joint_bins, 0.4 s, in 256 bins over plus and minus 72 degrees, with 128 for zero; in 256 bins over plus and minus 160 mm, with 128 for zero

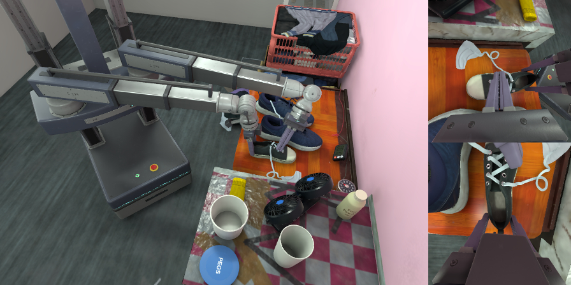R joints -49 177 156 -1 -78 5, 571 416 32, 15 14 -98, 69 -72 0, 48. L joints 39 159 158 36 -103 102, 652 481 78, 18 -59 -79, -71 -63 31, 1. Torso joints 356. Camera 1034 -57 912, -52 31 -80, 53 85 -1

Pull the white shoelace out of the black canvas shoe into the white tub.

128 128 128 128 128 128 124 128 128 128 128 128 128 38 128
